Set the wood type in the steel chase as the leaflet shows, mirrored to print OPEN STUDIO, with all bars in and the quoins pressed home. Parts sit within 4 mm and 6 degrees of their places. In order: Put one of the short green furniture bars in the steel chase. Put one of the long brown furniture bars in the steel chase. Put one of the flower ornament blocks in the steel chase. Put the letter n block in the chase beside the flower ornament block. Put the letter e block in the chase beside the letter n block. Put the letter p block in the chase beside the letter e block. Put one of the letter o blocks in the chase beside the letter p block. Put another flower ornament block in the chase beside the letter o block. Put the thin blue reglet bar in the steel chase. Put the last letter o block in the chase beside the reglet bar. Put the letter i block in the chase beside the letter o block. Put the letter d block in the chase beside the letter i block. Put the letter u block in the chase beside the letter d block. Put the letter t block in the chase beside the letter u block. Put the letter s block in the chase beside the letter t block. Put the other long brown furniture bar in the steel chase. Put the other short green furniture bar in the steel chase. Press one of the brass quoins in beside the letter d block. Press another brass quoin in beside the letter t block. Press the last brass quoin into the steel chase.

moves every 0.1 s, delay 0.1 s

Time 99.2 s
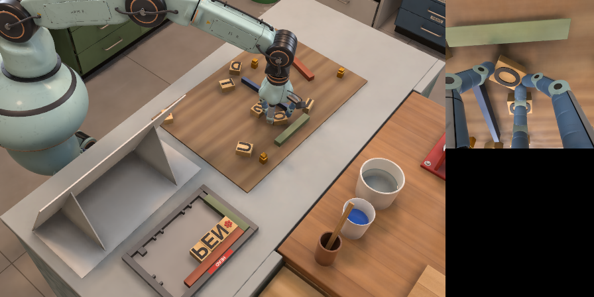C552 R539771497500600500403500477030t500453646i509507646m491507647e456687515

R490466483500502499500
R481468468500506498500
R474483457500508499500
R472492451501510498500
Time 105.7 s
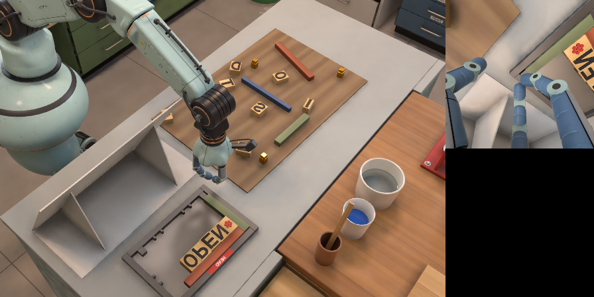C552 R497757435500600500462500408036t500442646i508505646m492505647e435662486

R508500526501459500500
R507500526501460500500
R506500527500459500500
R505500526500459500500
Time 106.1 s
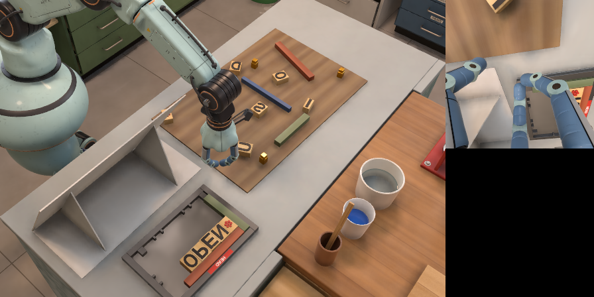C552 R500757447500600500522500402036t500442646i508505646m492505647e436658493

R504500526500460500500
R502500526501460501500
R500499526501459501500
R498500526500459500500
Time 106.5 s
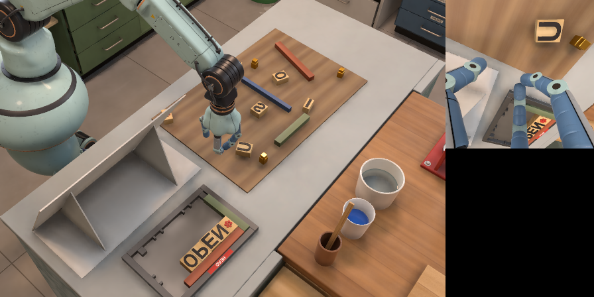C552 R502757458500600500575500434036t500442646i508505646m492505647e437654499

R494500526500459500500
R489500525501459500500
R486499524501459500500
R485499524501460501500
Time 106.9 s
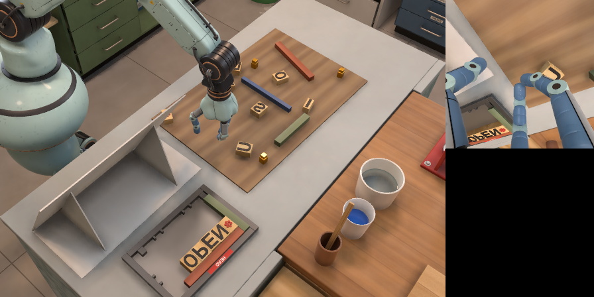C552 R499757470500600500599500490036t500442646i508505646m492505647e434649506

R483499523502460502500
R482499522504460504500
R481499522505459505500
R479500522506459507500
